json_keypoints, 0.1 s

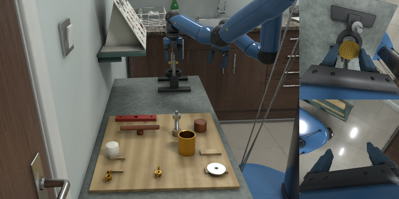R 306 -412 860, 15 1 -99, 72 -69 10, 94. L 537 -183 940, 0 0 -100, -98 -18 0, 56. Base. Camera 340 1360 1408, 19 -89 -40, -98 -19 -4
{"right": {"points": [287.7, -413.1, 978.1, 265.2, -372.3, 853.7, 347.0, -450.8, 865.4]}, "left": {"points": [537.1, -183.6, 1060.4, 499.4, -190.2, 940.4, 574.4, -176.3, 940.4]}, "base": [0.0, 0.0, 0.000]}

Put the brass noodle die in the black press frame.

{"right": {"points": [287.9, -413.3, 970.1, 265.5, -372.5, 845.7, 347.3, -451.0, 857.4]}, "left": {"points": [536.9, -183.5, 1053.3, 502.7, -189.4, 933.4, 570.6, -176.8, 933.3]}, "base": [-0.1, 0.0, 0.000]}
